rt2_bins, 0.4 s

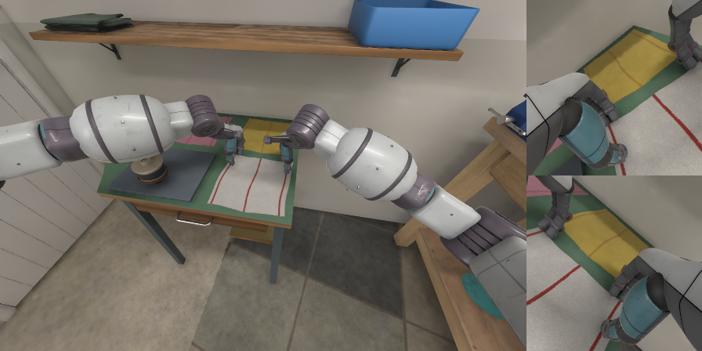R 783 -64 763, -1 0 -100, 100 6 -1, 44, tips 22 25 153, 30 90 155, 6 90 154. L 818 131 764, 0 1 -100, -97 26 0, 44, tips 21 -26 153, 30 -90 155, 6 -90 154. Base. Head 2 46. Camera 256 3 1239, 69 2 -72, 3 -100 0

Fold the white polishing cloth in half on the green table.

0 127 128 126 128 128 128 160 128 128 128 128 128 128 128 128 128 127 128 126 128 128 128 161 128 128 128 128 128 128 128 128 128 128 128 128 128 128
